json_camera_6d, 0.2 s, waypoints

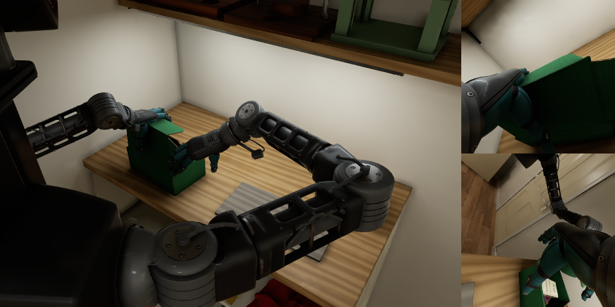R -99 45 1000, -35 59 73, -89 2 -45, 96, tips 15 -12 123, 21 104 125, 4 107 125, -13 107 121. L -233 -41 1133, 14 69 71, -45 68 -58, 96, tips 15 36 106, 21 -130 107, 4 -130 108, -12 -131 104. Base. Camera 778, 0 -80 -60
{"right": {"position": [-0.099, 0.045, 1.000], "rotation": [0.280, 0.808, -0.519, -0.894, 0.022, -0.448], "gripper": 0.096, "thumb": [0.015, -0.012, 0.123], "index": [0.021, 0.104, 0.125], "middle": [0.004, 0.107, 0.125], "ring": [-0.013, 0.107, 0.121]}, "left": {"position": [-0.233, -0.041, 1.133], "rotation": [0.883, 0.236, -0.405, -0.447, 0.682, -0.578], "gripper": 0.096, "thumb": [0.015, 0.036, 0.106], "index": [0.021, -0.130, 0.107], "middle": [0.004, -0.130, 0.108], "ring": [-0.012, -0.131, 0.104]}, "base": [0.000, 0.000, 0.000]}

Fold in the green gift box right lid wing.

{"right": {"position": [-0.099, 0.046, 0.999], "rotation": [0.280, 0.807, -0.520, -0.894, 0.021, -0.448], "gripper": 0.096, "thumb": [0.014, -0.013, 0.123], "index": [0.021, 0.106, 0.125], "middle": [0.004, 0.106, 0.125], "ring": [-0.013, 0.107, 0.121]}, "left": {"position": [-0.235, -0.035, 1.135], "rotation": [0.887, 0.225, -0.403, -0.439, 0.684, -0.583], "gripper": 0.096, "thumb": [0.015, 0.036, 0.107], "index": [0.021, -0.129, 0.108], "middle": [0.004, -0.129, 0.109], "ring": [-0.013, -0.131, 0.104]}, "base": [0.000, 0.000, 0.001]}
